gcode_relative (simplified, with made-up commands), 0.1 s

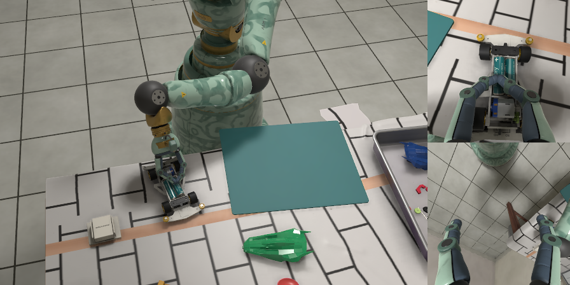R 356 20 1006, 0 0 -100, 0 100 0, 83, tips 0 -50 96, 0 49 97. L 572 292 780, 33 56 -76, 86 -50 0, 0, tips 0 3 96, 0 -4 97. Camera 955 650 1534, -52 -36 -77, -59 81 2

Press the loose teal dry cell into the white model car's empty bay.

T1 G91 G1 X-0.3 Y-0.3 Z0.1
T2 G91 G1 X-0.4 Y-0.1 Z-2.1 A0.0 B0.0 C0.0 S0.1
T2 M100 (index) 0.0 1.1 -0.2
